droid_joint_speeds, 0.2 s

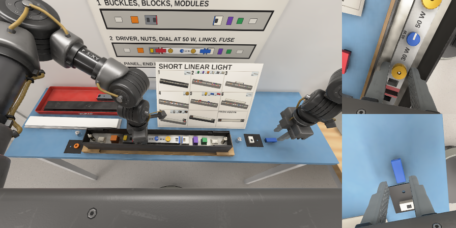R joints 98 69 -122 118 -67 -9 48, 386 -453 928, 0 0 -100, -100 3 0, 31. L joints 96 10 -121 124 -61 -11 -63, 372 110 925, 0 0 -100, -99 -12 0, 29. Torso joints 816. Base. Head 0 57. Camera 120 0 1498, 54 0 -84, 0 -100 0

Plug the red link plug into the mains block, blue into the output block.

[0.00, 0.00, 0.00, 0.01, 0.00, 0.00, 0.01, 0.72, 0.12, 0.04, 0.12, 0.11, -0.08, 0.13, 0.88, 0.74, 0.000, 0.000, 0.000, 0.00, 0.00, 0.00]
